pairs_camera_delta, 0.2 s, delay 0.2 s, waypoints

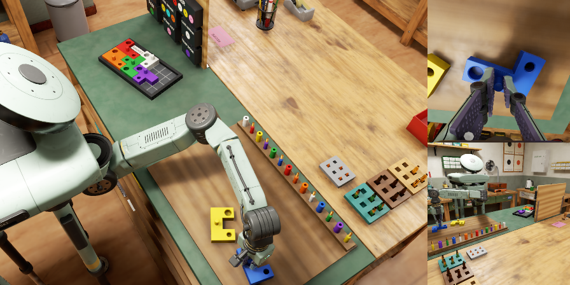R 103 334 1163, -4 59 80, 64 63 -43, 12. Base. Camera 2079, 4 -59 -81

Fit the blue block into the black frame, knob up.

position x=-1 y=-10 z=-7 rotation rx=+0.3 ry=+0.1 rz=+0.3 grip=-4 | base forward=+0 left=+0 turn_left=+0.0
